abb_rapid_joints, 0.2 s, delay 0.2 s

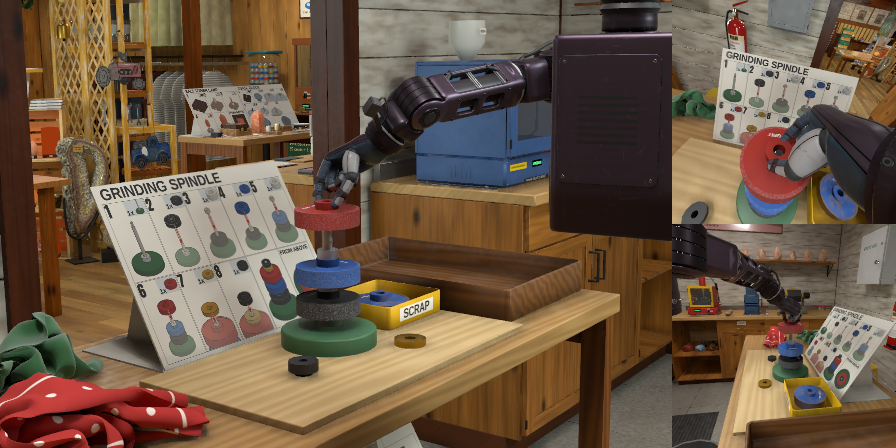R joints 97 57 -103 116 51 -51 102, 541 -131 1098, 14 48 -87, 96 -28 0, 16, tips 13 20 104, 12 59 105, 6 37 53, -9 36 47, -18 35 43. Torso joints 757. Base. Camera -282 1151 1325, 53 -83 -17, -85 -53 -2
MoveAbsJ [96.5,56.6,-102.8,116.5,51.3,-51.1,102.3], vmax, fine, tool0;
g_MoveTo 15.8;
Set_thumb [12.9,19.8,104.5];
Set_index [12.4,58.9,105.1];
Set_middle [5.5,37.5,52.8];
Set_ring [-8.9,36.1,46.9];
Set_little [-18.3,34.8,43.2];
Set_torso [757.1];
Set_base [0.0,0.0,0.0];

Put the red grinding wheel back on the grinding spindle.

MoveAbsJ [91.2,56.0,-103.0,115.6,44.9,-49.0,105.2], vmax, fine, tool0;
g_MoveTo 0.8;
Set_thumb [17.4,58.4,86.4];
Set_index [19.3,23.2,87.5];
Set_middle [5.5,36.7,53.2];
Set_ring [-9.1,36.3,46.6];
Set_little [-17.9,34.6,43.9];
Set_base [0.1,0.1,0.0];
